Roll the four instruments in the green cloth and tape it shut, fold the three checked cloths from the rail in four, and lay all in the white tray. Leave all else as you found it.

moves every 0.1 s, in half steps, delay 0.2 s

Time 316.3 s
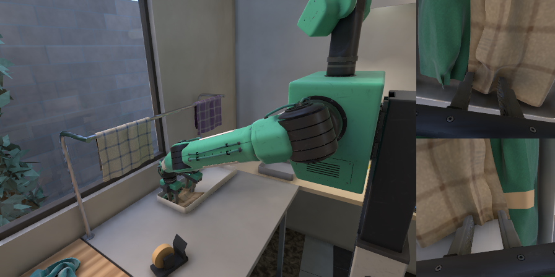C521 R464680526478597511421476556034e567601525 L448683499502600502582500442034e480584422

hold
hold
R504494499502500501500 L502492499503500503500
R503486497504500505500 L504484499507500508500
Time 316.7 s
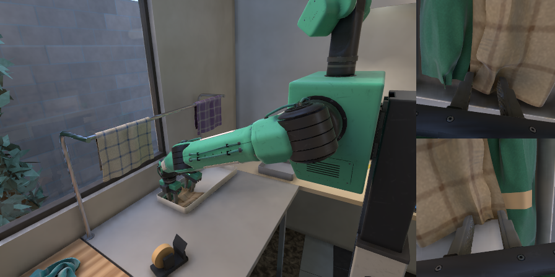C521 R464680526478597511421476556034e566601525 L447683499502600502582500442034e481584422

R505476494507500508500 L505474496510500514500
R508464493508500512504 L508464493512500519504
R520450490510500514500 L515446487515500523500
R529440485512500513503 L525434480518500526503
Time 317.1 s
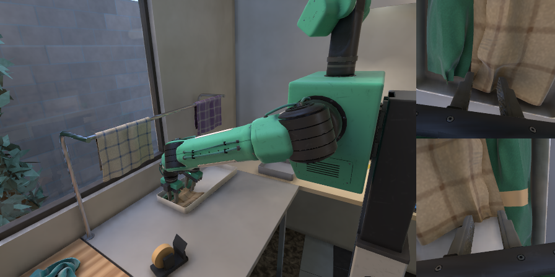C521 R464676526474595515422470555035e569601527 L448680500494600508581509442036e476580417

R536436481512502511500 L534428473516500524500e460424458
R541436477509502508500 L541430469513500523500e471428467
R540442480508500506500 L537436470510498520500e481442470
R533450484508500506503 L530444474509498516503
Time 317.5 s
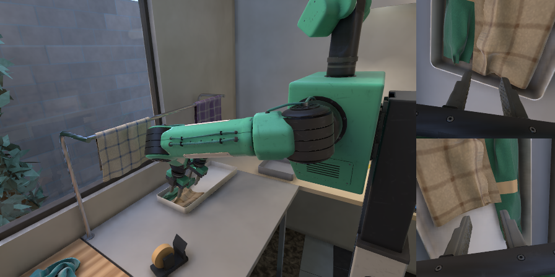C521 R471664523465591523426459553041e578600536 L453666495475595520577532445041e465565406

R523464487 L519460482505500511500
R514478492503502503500 L513476488502500508500
R507488496
R504496499500500500500 L503496497
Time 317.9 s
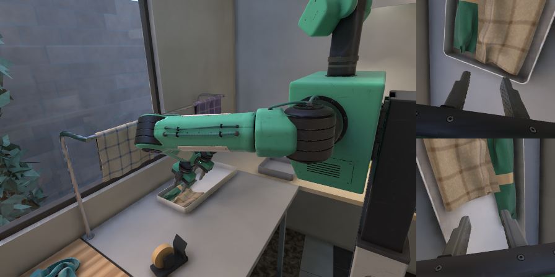C521 R477654519462589527428453551044e583598541 L458655491465590526573544448044e462554400

R502498499
hold
hold
hold
R501496496501500504500 L500494492503500503500
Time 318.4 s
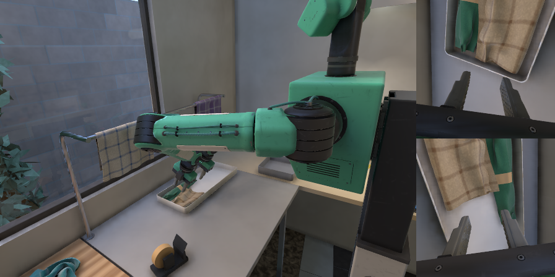C521 R477654519462588528428453551044e584598542 L459655490464590526573544448044e461553399

R500490487504500507500 L497490484506500506500
R499482477508498512500 L493484469508500512500
R498476467512498517500 L490476455512500519500
R498472461515498523500 L486470441516500524500e484494442
